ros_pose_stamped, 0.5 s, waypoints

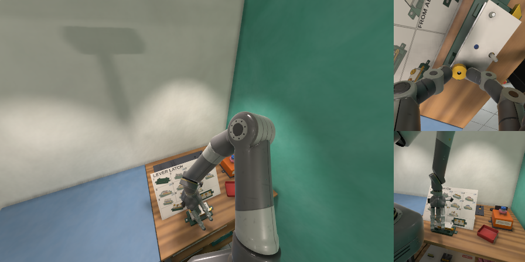R 419 116 78, 0 0 -100, -76 -65 0, 20, tips 0 -23 175, 30 120 161, 0 21 177, -30 117 164. Base. Camera 28 143 905, 82 -13 -56, -15 -99 0
pose: {position: {x: 0.4194, y: 0.1164, z: 0.0776}, orientation: {x: 0.907, y: -0.421, z: 0.000, w: 0.001}}
gripper: {position: 0.0202}
thumb: {thumb_x: 0.0000, thumb_y: -0.0230, thumb_z: 0.1750}
index: {index_x: 0.0303, index_y: 0.1201, index_z: 0.1610}
middle: {middle_x: 0.0000, middle_y: 0.0205, middle_z: 0.1771}
ring: {ring_x: -0.0303, ring_y: 0.1166, ring_z: 0.1640}
base: {forward: 0.0000, left: 0.0000, turn_left: 0.000}

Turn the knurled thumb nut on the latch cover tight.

pose: {position: {x: 0.4194, y: 0.1166, z: 0.0774}, orientation: {x: 0.778, y: -0.628, z: 0.000, w: 0.000}}
gripper: {position: 0.0045}
thumb: {thumb_x: 0.0000, thumb_y: -0.0163, thumb_z: 0.1732}
index: {index_x: 0.0303, index_y: 0.1055, index_z: 0.1709}
middle: {middle_x: 0.0000, middle_y: 0.0074, middle_z: 0.1731}
ring: {ring_x: -0.0303, ring_y: 0.1083, ring_z: 0.1696}
